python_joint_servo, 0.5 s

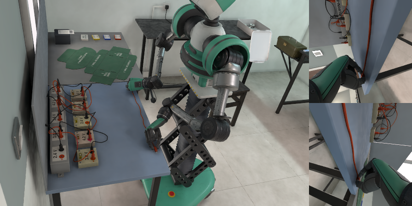R joints 12 49 -71 118 -30 -103 51, 294 -283 12, 1 -80 -60, 100 1 1, 1, tips 15 34 124, 16 57 125, 7 44 72, -10 40 65, -21 39 58. L joints 21 40 -81 114 -27 -112 53, 290 231 12, -1 80 -60, -100 -1 0, 1, tips 15 -35 124, 16 -58 126, 6 -44 72, -10 -40 64, -21 -39 58. Torso joints 341. Base. Camera 677 1140 972, -29 -76 -58, -95 28 12
right.servo_j([0.204, 0.850, -1.233, 2.055, -0.530, -1.806, 0.891])
right.gripper.move(0.001)
right.move_thumb(0.015, 0.034, 0.124)
right.move_index(0.016, 0.057, 0.125)
right.move_middle(0.007, 0.044, 0.072)
right.move_ring(-0.010, 0.040, 0.065)
right.move_little(-0.021, 0.039, 0.058)
left.servo_j([0.364, 0.705, -1.411, 1.997, -0.468, -1.959, 0.932])
left.gripper.move(0.001)
left.move_thumb(0.015, -0.035, 0.124)
left.move_index(0.016, -0.058, 0.126)
left.move_middle(0.006, -0.044, 0.072)
left.move_ring(-0.010, -0.040, 0.064)
left.move_little(-0.021, -0.039, 0.058)
torso.move(0.341)
base.move(0.000, 0.000, 0.000)

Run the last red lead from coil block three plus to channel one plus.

right.servo_j([0.201, 0.927, -1.176, 2.189, -0.442, -1.787, 0.872])
right.gripper.move(0.000)
right.move_thumb(0.015, 0.038, 0.123)
right.move_index(0.016, 0.054, 0.124)
right.move_middle(0.007, 0.044, 0.067)
right.move_ring(-0.010, 0.040, 0.061)
right.move_little(-0.020, 0.039, 0.054)
left.servo_j([0.359, 0.761, -1.356, 2.118, -0.434, -1.967, 0.946])
left.gripper.move(0.000)
left.move_thumb(0.016, -0.041, 0.122)
left.move_index(0.016, -0.053, 0.124)
left.move_middle(0.006, -0.044, 0.068)
left.move_ring(-0.010, -0.041, 0.060)
left.move_little(-0.021, -0.040, 0.055)
